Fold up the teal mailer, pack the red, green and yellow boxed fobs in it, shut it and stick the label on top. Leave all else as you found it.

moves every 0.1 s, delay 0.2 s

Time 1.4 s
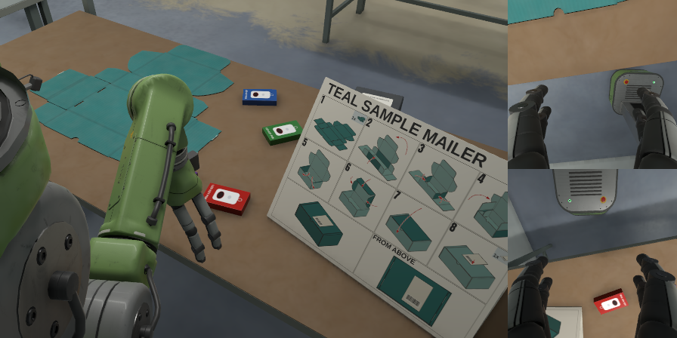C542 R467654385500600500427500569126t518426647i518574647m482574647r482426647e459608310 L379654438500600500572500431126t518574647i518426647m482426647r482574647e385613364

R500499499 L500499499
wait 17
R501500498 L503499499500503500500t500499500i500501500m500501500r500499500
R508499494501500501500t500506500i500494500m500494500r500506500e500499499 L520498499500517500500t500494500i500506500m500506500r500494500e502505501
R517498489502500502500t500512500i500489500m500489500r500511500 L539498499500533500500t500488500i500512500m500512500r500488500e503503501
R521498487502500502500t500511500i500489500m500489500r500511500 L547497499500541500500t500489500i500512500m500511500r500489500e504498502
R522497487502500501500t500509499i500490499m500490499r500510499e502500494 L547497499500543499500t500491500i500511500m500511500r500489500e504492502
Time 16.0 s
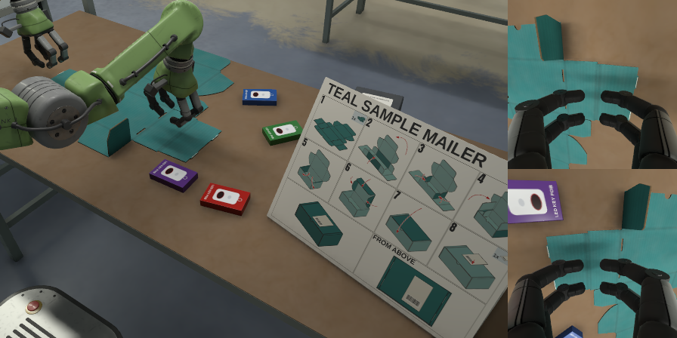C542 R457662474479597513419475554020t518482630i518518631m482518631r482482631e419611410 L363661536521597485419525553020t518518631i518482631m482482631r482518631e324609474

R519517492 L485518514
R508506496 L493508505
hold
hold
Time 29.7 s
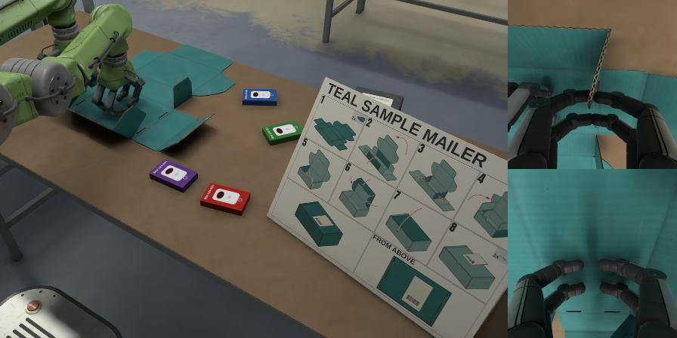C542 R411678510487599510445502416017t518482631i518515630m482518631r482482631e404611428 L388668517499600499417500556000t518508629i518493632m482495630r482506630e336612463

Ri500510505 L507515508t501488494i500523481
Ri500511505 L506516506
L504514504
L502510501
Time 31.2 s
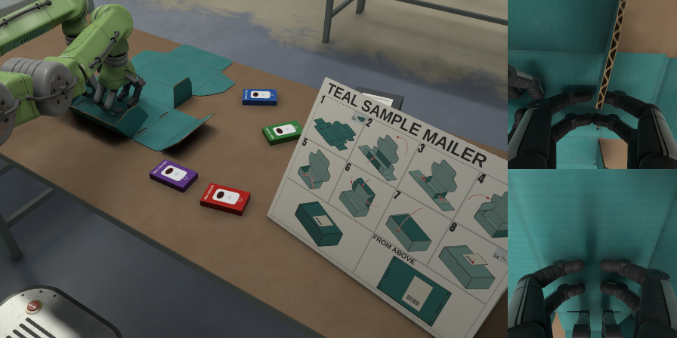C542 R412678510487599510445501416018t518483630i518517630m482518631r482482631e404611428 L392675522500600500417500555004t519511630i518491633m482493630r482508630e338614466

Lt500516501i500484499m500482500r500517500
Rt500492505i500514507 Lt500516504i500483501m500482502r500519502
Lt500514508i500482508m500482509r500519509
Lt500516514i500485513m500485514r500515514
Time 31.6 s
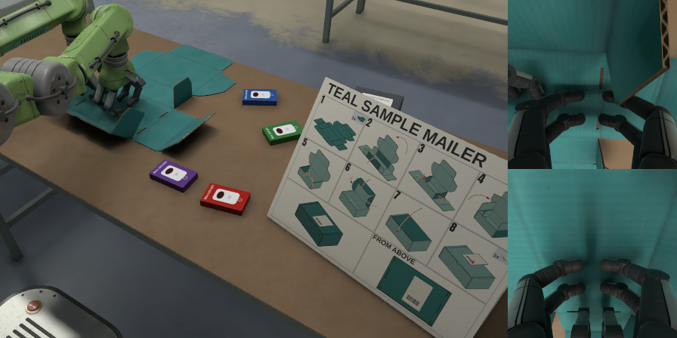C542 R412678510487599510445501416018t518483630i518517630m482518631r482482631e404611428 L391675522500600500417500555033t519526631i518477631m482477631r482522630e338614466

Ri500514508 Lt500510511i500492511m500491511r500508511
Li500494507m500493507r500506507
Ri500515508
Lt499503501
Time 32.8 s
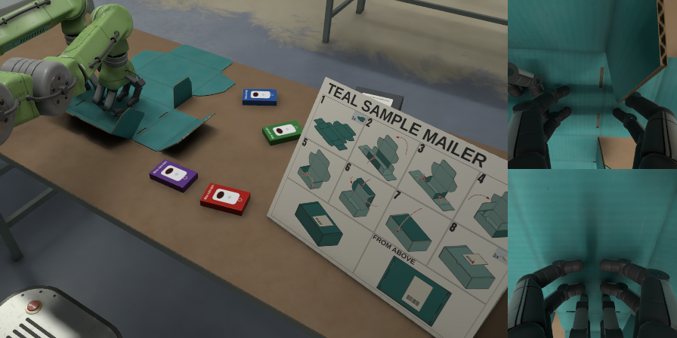C542 R412678510487599510445501416019t518482630i518517630m482518631r482482631e404611428 L391675522500600500417500555048t518536646i518472645m482472645r482528644e338614466

L496493502t500513502r500518502
L495491504t500504500i500492500m500492500
Ri500517509 L495489505m500498500
L498487510i500499500
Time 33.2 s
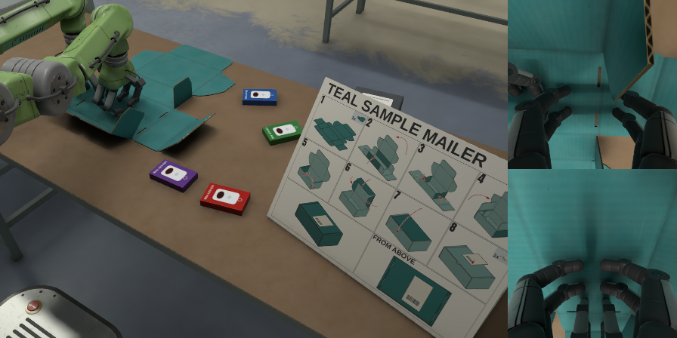C542 R412678510487599510445501416020t518482630i518518630m482518631r482482631e404611428 L390673522500600500417500555072t518545647i518457647m482457647r482543647e338613466

L502487516t500499500
Rt500493504 L509488524
L514491528
L518492530
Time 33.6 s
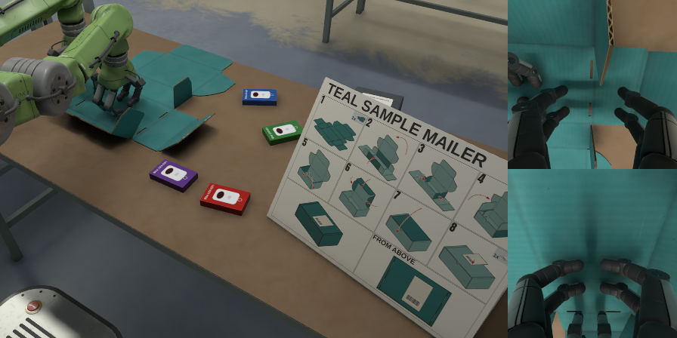C542 R412678510487599510445501416020t518482631i518518630m482518631r482482631e404611428 L390668528500600500417500555073t518544646i518456647m482456647r482544647e341609472

L519493529
Rt500494504 L518493529
L516495526
L511497517
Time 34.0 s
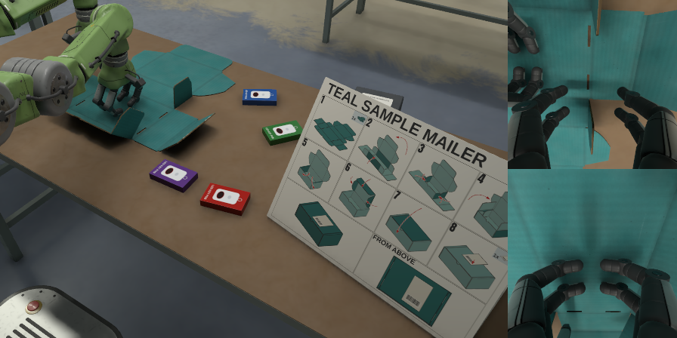C542 R412678510487599510445501416021t518481631i518518630m482518631r482482631e404611428 L398665541500600499417500555073t518544647i518456647m482456647r482544647e350601484

Rt500495504 L505498507
Ri500517509
Rt500495503
Rt500496503
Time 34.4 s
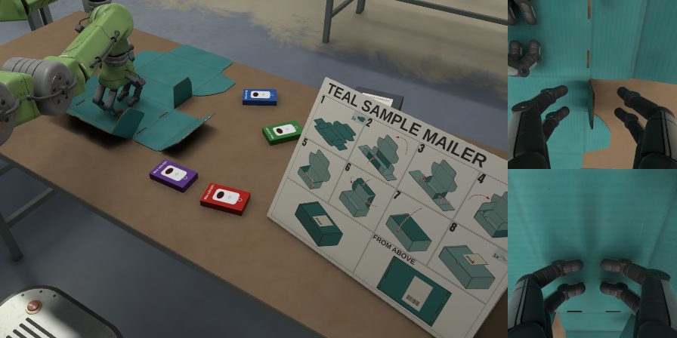C542 R412678510487599510445501416021t518481631i518518630m482518631r482482631e404611428 L402663547500600500417500555073t518544647i518456647m482456647r482544647e353598488

hold
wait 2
Rt500497503 L501501499
hold
Rt500497502
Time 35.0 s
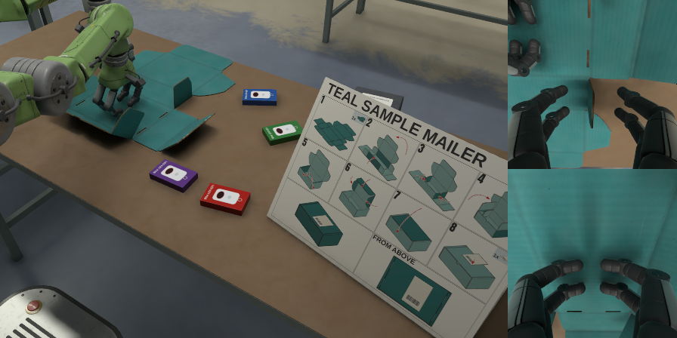C542 R412678510487599510445501416021t518481631i518518630m482518631r482482631e404611428 L402664547500600500417500555073t518544647i518456647m482456647r482544647e353598487

L500500500
hold
Rt500498502
Lm500511500r500489500
Lm500509501r500491501
Lm500513499r500487499
Lm500513498r500487498
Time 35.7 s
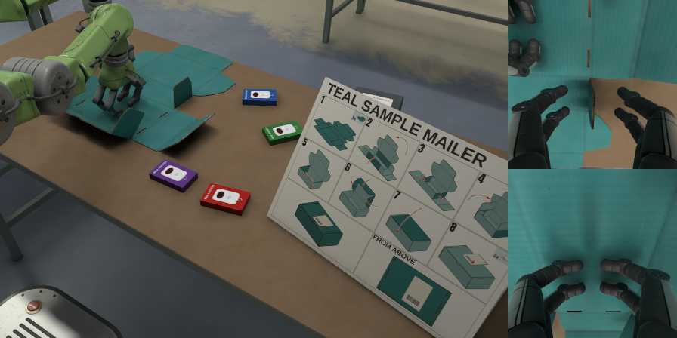C542 R412678510487599510445501416021t518481631i518518630m482518631r482482631e404611428 L402664547500600500417500555073t518544647i518456647m482461647r482539647e353598487

Rt500499502 Lm500513498r500487498
Lm500512498r500489498
Rt500499501 Lm500510498r500490498
Lm500510498r500490498
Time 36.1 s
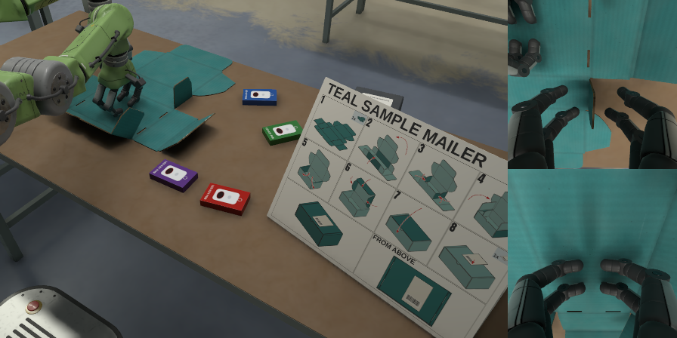C542 R412678510487599510445501416021t518481631i518519631m482518631r482482631e404611428 L402664547500600500417500555073t518544647i518456647m482476645r482524645e353598487

Lm500509498r500491498
Lm500509498r500491498
Rt500499501 Lm500509498r500491498
Lm500509498r500492498
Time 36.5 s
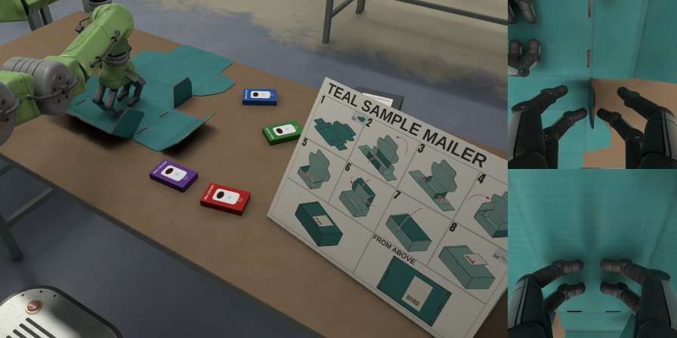C542 R412678510487599510445501416021t518481631i518519630m482518631r482482631e404611428 L402664547500600500417500555073t518544647i518456647m482487643r482513643e353598487

Lm500509498r500492498
Rt500500501 L502499498m500509497r500491498
L506497495500501500500r500491497
L506495492500502500500m500509496e503503497
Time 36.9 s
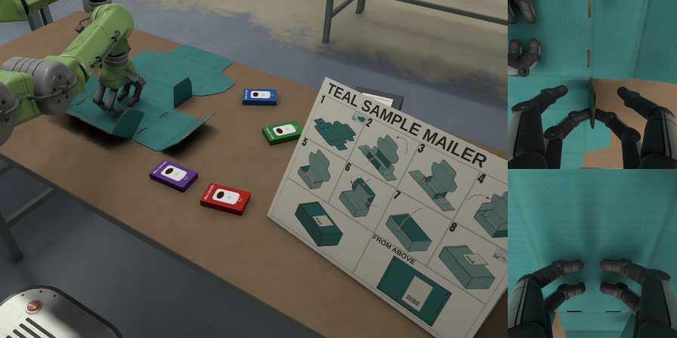C542 R412678510487599510445501416021t518481631i518519630m482518631r482482631e404611428 L402664547500600500417500555073t518544647i518456647m482493643r482508643e353598487

L502493490
L498492487
Ri500516509 L495492485
L493494483
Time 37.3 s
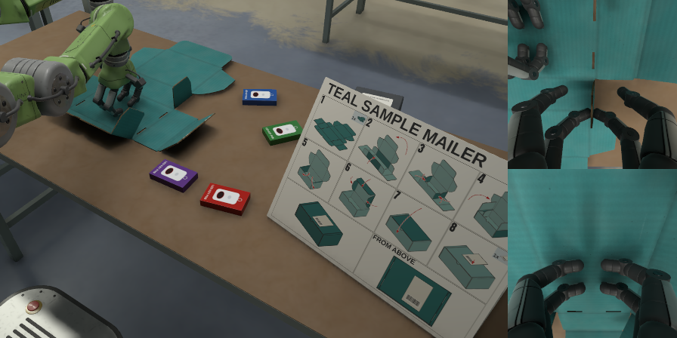C542 R412678510487599509445501416021t518482631i518519630m482518631r482482631e404612428 L403662543500600500417500556073t518544647i518456647m482493643r482508643e352600484

Ri500515509 L491496481
L490499481
L490502481
L490504482
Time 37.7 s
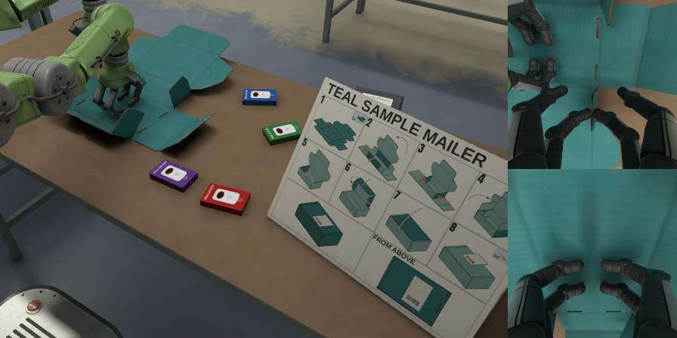C542 R412678510487599509445501416021t518482631i518519631m482518631r482482631e404612428 L401660537501600501417500557073t518544647i518456647m482493643r482508643e348603478

L489507483
L489510485
Ri500514509 L492508488
L493508489
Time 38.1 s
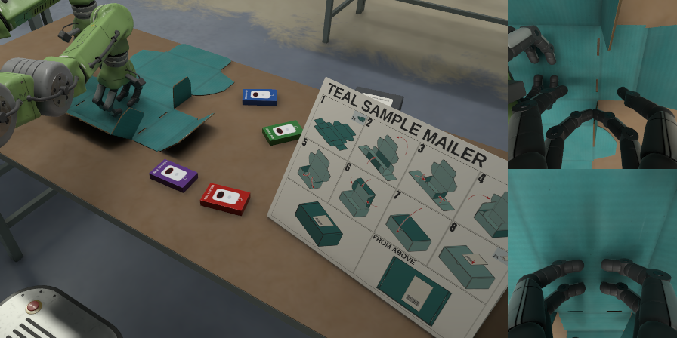C542 R412678510487599509445501416021t518482631i518519631m482518631r482482631e404612428 L396661529500600500418500557073t518544647i518456647m482496642r482506642e343606472

Rt500499500 L494509490
L495508492
Ri500513509 L496507493
L497505495
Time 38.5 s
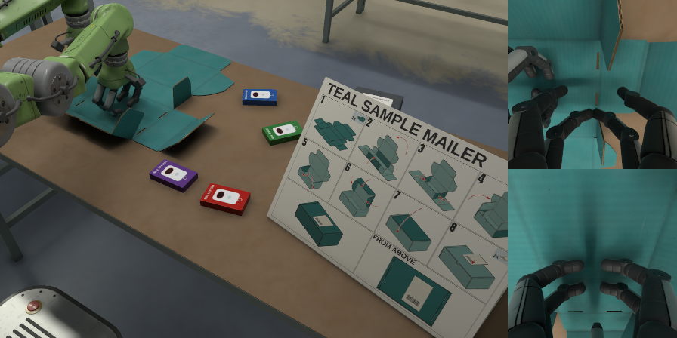C542 R411678510486599509445500416021t518482630i518519630m482518631r482482631e404612428 L393665525500600500418500557073t518544647i518456647m482495642r482507643e340609469

Rt500500501 L499503498
hold
Rt500501500
hold
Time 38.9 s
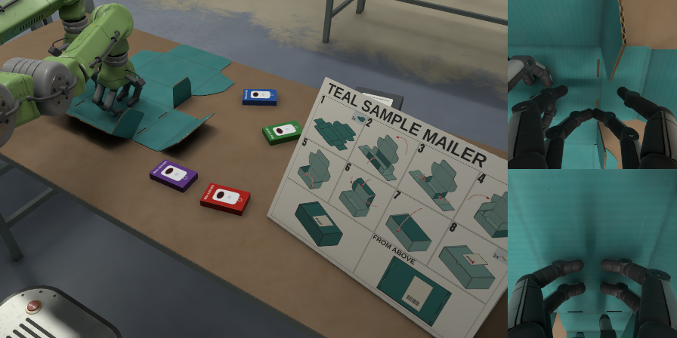C542 R411678510486599509445500416021t518482630i518519630m482518631r482482631e404612429 L392667523500600500418500557073t518544647i518456647m482495642r482507643e339610468

hold
Ri500513509 Lm500489504r500510503
Lm500487505r500512504
Lm500488504r500512504
Lm500489502r500511502
Rt500499501 Lm500490501r500510501
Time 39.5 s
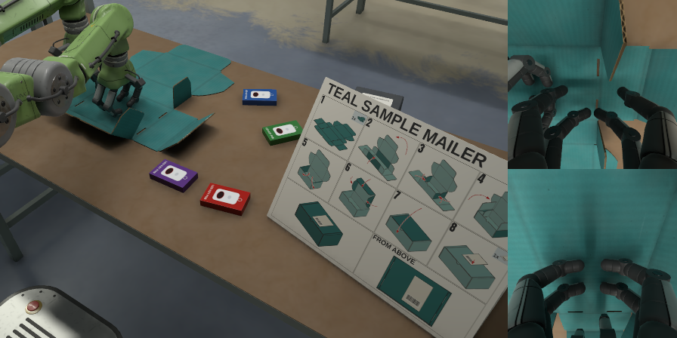C542 R411678510486599509445500416020t518483630i518519630m482518631r482482631e404612429 L392667523500600500418500557073t518544647i518456647m482486646r482515646e339610468

Ri500512509 Lm500490501r500510501
Lm500490500r500510500
Lm500490500r500510500
L500500500m500490500r500509500
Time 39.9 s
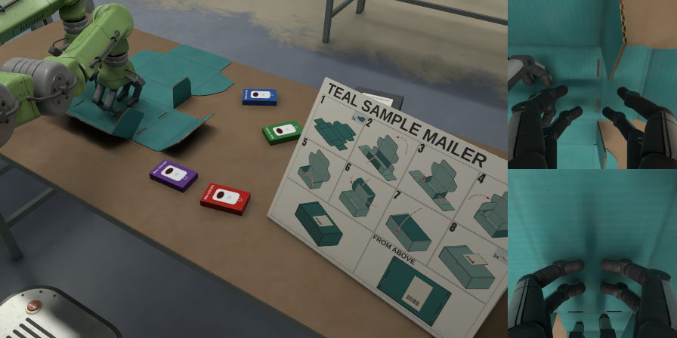C542 R411678509486599509445500416020t518482630i518519630m482518631r482482631e404612429 L392667523500600500418500557073t518544647i518456647m482474647r482527648e339610468

Lm500490500r500510499
Lm500490499r500509499
Lm500492499r500507499
L501500502
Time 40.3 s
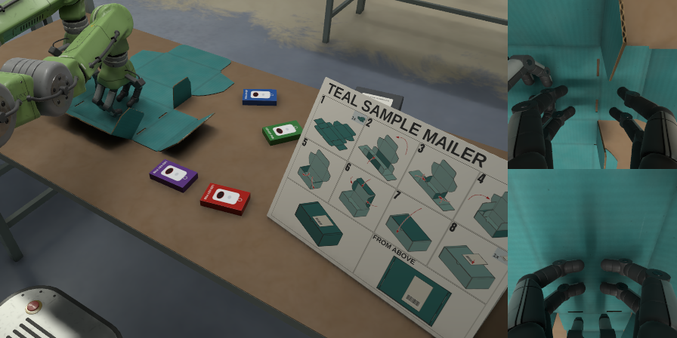C542 R411678509486599509445500416020t518482630i518519630m482518631r482482631e404612429 L392667523500600500418500557073t518544647i518456647m482462647r482539647e339610468

L507498515
L513496528
Rt500499501i500512509 L516495536500499500500
L516496536
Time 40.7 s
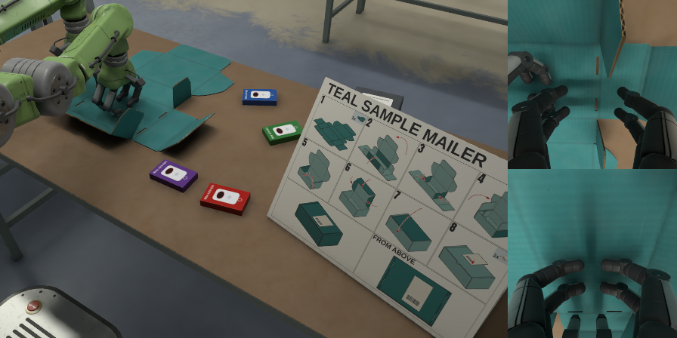C542 R411678509487599509445500416020t518482630i518519630m482518631r482482631e404612429 L394666528500600500417500556073t518544647i518456647m482456647r482544647e343608473

L516495535
Rt500498501 L514495531
L509497521
L504499509
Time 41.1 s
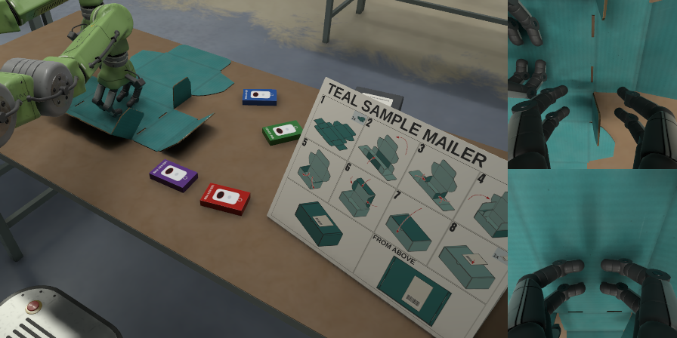C542 R411678509487599509445500416020t518482630i518519630m482518631r482482631e404612428 L401664542500600499417500556073t518544647i518456647m482456647r482544647e352599486

hold
Ri500511509
L500500500
hold
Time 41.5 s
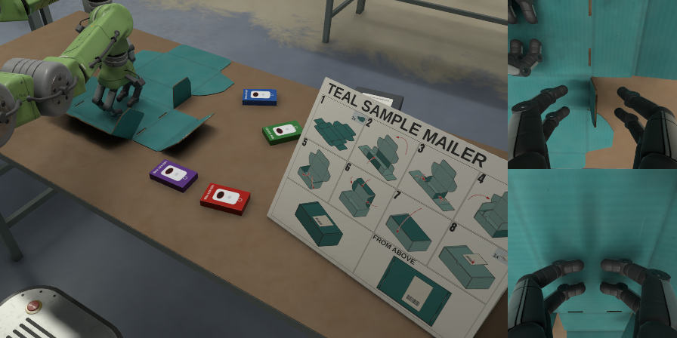C542 R411678509487599509445500416021t518482630i518519630m482518631r482482631e404612428 L402664546500600500417500556073t518544647i518456647m482456647r482544647e353598488

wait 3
Rt500499502
Lm500511500r500489500
Lm500509501r500491501
Lm500513499r500487499
Lm500513498r500487498
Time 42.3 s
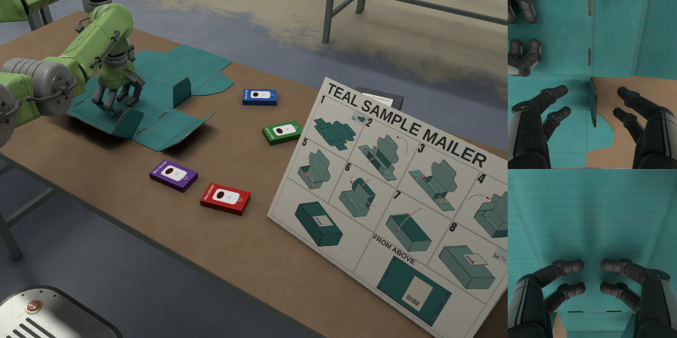C542 R411678509487599509445500416021t518482631i518519631m482518631r482482631e404612428 L402664546500600500417500556073t518544647i518456647m482463647r482537647e353598488

Lm500513498r500487498
Lm500511498r500489498
Lm500510498r500490498
Lm500510498r500490498
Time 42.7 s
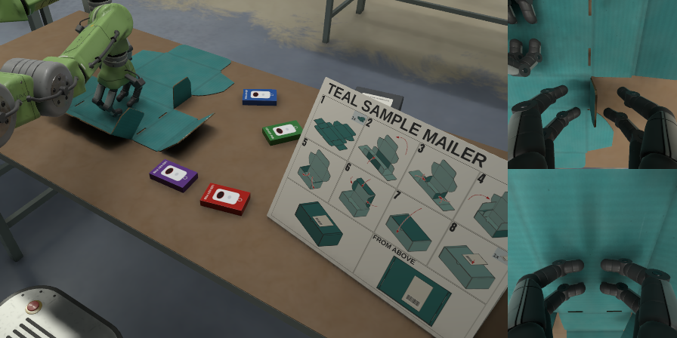C542 R411678510487599509445500416021t518482631i518519631m482518631r482482631e404612428 L402664546500600500417500556073t518544647i518456647m482477645r482523645e353598488

Rt500499501i500511508 Lm500509499r500491499
Lm500509499r500491499
Lm500509498r500491498
Lm500509497r500491497
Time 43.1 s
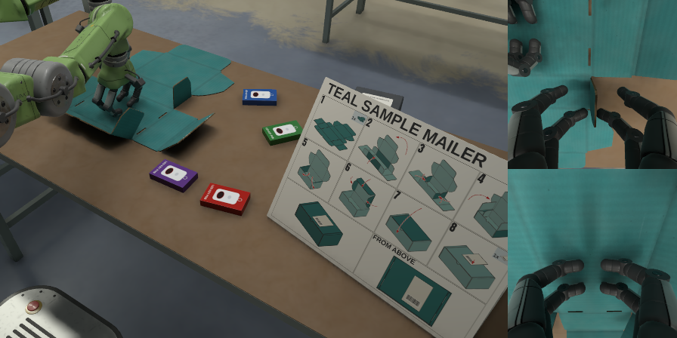C542 R411678510487599509445500416021t518482631i518519631m482518631r482482631e404612428 L402664546500600500417500556073t518544647i518456647m482488643r482512643e353598488

Lm500509497r500491497
L501500500m500509497r500490496
Lm500509497
Ri500510508
L500499498
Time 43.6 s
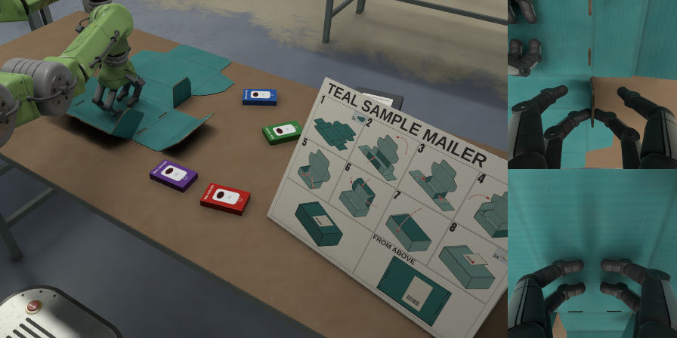C542 R411678510487599509445500416021t518482631i518519631m482518631r482482631e404612428 L402664546500600500417500556073t518544647i518456647m482493643r482507643e353598488

L500497496
L500496494m500509496
L499495492
L499495490
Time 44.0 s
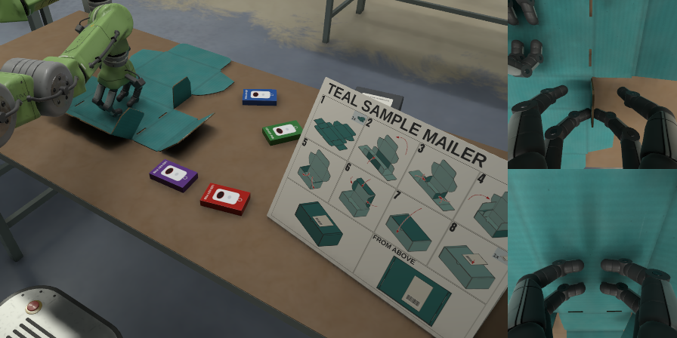C542 R411678510486599509445500416021t518482631i518519631m482518631r482482631e404612428 L402663545500600500417500556073t518544647i518456647m482493643r482508643e352598486

L499495488
L498496487
L497496488
L497497488
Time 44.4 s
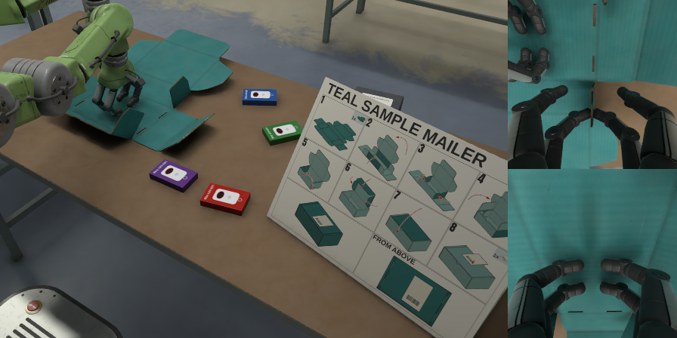C542 R411678510486599509445500416021t518482631i518519631m482518631r482482631e404612428 L402661541500600500417500556073t518544647i518456647m482493643r482508643e351600483

L497498491
hold
hold
hold
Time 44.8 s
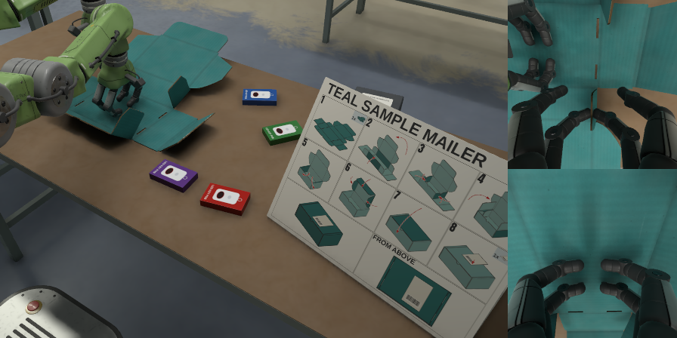C542 R411678510487599509445500416021t518482631i518519631m482518631r482482631e404612428 L401660538500600500417500556073t518544647i518456647m482493643r482508643e349601480

Rt500499501i500509508 Lm500512494r500488494
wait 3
L500500498
Rt500499500i500509507
hold
hold
Ri500509508
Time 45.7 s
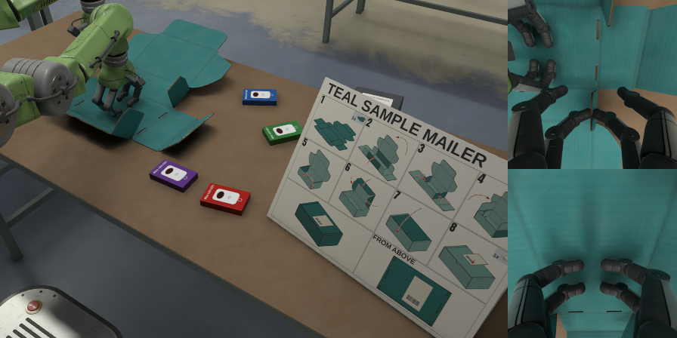C542 R411678510486599509445500416021t518482630i518519630m482518631r482482631e404612428 L401660538500600500417500556073t518544647i518456647m482493643r482508643e349601480

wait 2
Rt500500501 L498500497
L496500494
L495500492
L495500491
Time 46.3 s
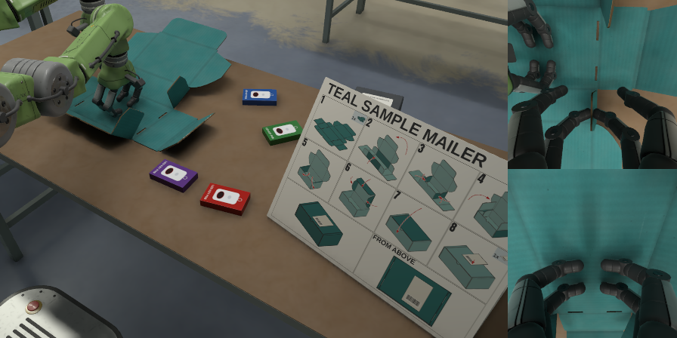C542 R411678510486599509445500416021t518482630i518519630m482518631r482482631e404612428 L400660537500600500417500556073t518544647i518456647m482493643r482507643e348601479

L495501491
L495501492
L497502494
L498502496
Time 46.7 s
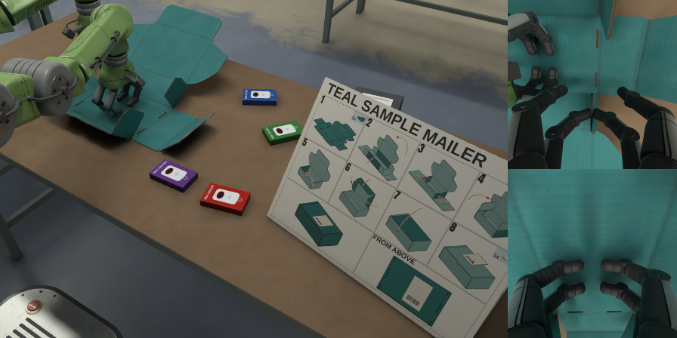C542 R411678510486599509445500416021t518482630i518519630m482518631r482482631e404612428 L398660534500600500417500556073t518544647i518456647m482493643r482507643e346603477

hold
Ri500508509
hold
hold
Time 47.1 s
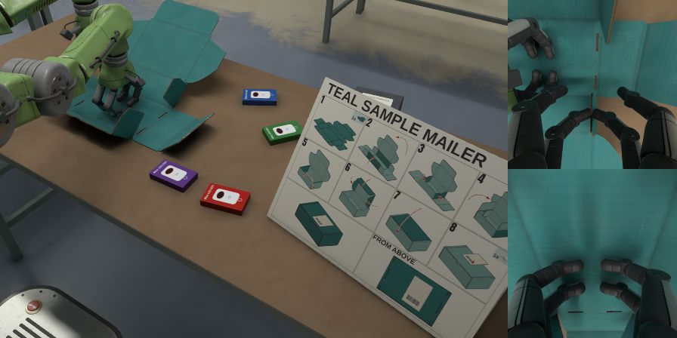C542 R411678509486599509445500416021t518482630i518519630m482518631r482482631e404612428 L398660533500600500417500556073t518544647i518456647m482493643r482507643e346603476

L497502495
Rt500500501 L495503491
L494505488
L493506486
Re501504497 L492508486e492511490
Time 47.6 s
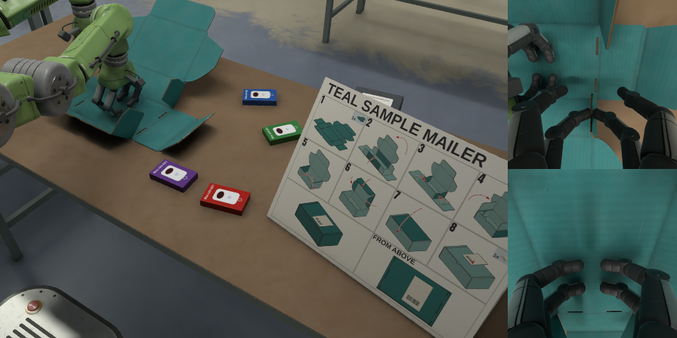C542 R411678509486599509445500417020t518482630i518518630m482518631r482482631e404612428 L396660531500600500417500556073t518544647i518456647m482493643r482507642e344604474

L493509487
Rt500501501 L493511488
Ri500509508 L493512489
L494513490
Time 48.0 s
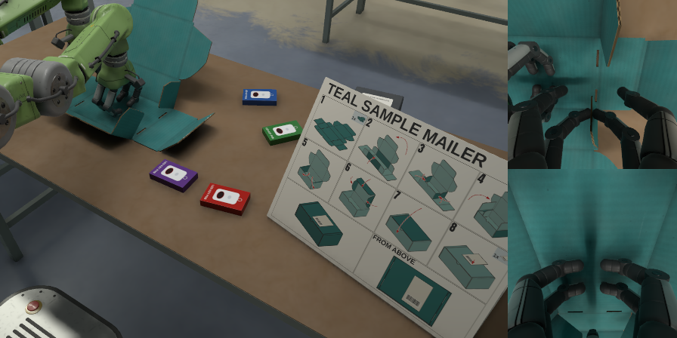C542 R411678509486599509445500416020t518482630i518518631m482518631r482482631e404611428 L393663526501600500417500556073t518544647i518456647m482493643r482507642e341608469

L495513491
L496513492
L497512494
Rt500499501 L497510495
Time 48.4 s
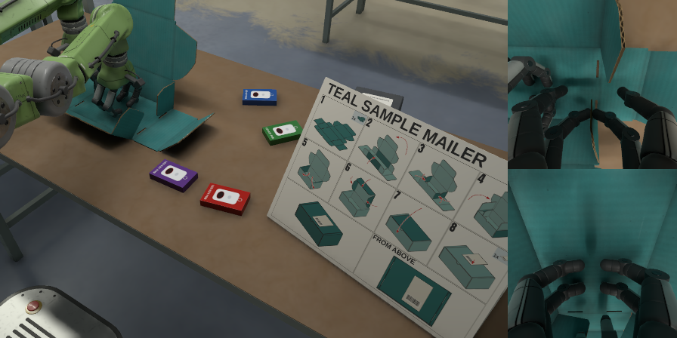C542 R411678509486599509445500416019t518483631i518518631m482518631r482482631e404611428 L391668522500600500417500556073t518544647i518456647m482493643r482507642e338611466

L498508497
hold
Rt500498501i500510508
hold
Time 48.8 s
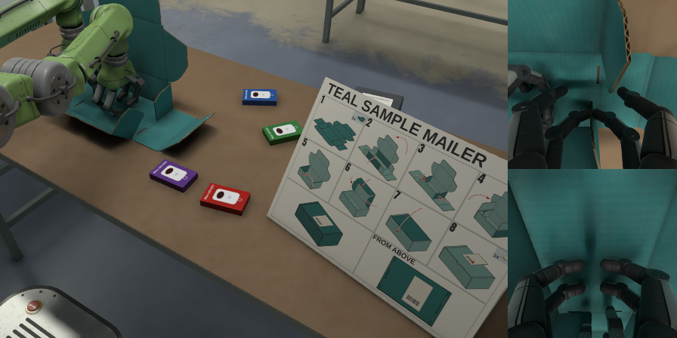C542 R411678509486599509445500416019t518483630i518518631m482518631r482482631e404611428 L390669521501600500417500556073t518544647i518456647m482493643r482507642e337612465

hold
R498500492t499492502i500516508m500506500r500495500
R497489488500502501500t499485502i500524506m500511500r500489500
R499479487498514501500t500484502i500533506m500516503r500484503
R504472487496527500500t501487506i500529506m500514509r500486509
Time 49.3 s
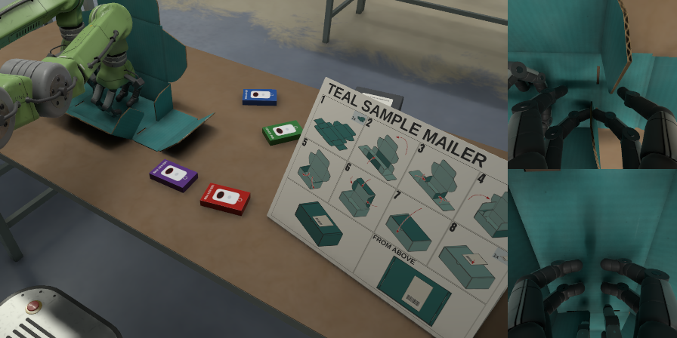C542 R411676507486599509444500417038t518475632i518529636m482523631r482478631e404612426 L390670521500600500417500556073t518544647i518456647m482493643r482507642e337612465

R509470486495534500500t501488513i500509509m500515514r500485514 L499501499
R512472484494537500500i500496507m500510511r500490511
R514475484494537500500m500506507r500494507
R515477485494537500500t500499502i500493501e503492496
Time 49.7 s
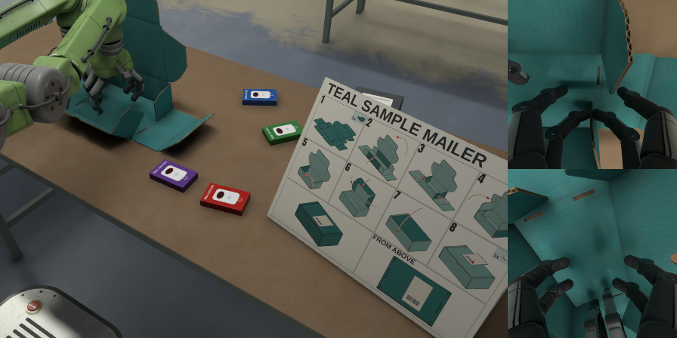C542 R414665501490599508414495450077t519458644i518551645m482542644r482458644e403610421 L390670521500600500417500556073t518544647i518456647m482493643r482507642e337612465

R515479487495537499500t500500501e502492499
R515480489495537498500e502492499 Le501500501
R514482488495537498500t500499500e502494501
R516484488496536497500e503494500 Le501502501
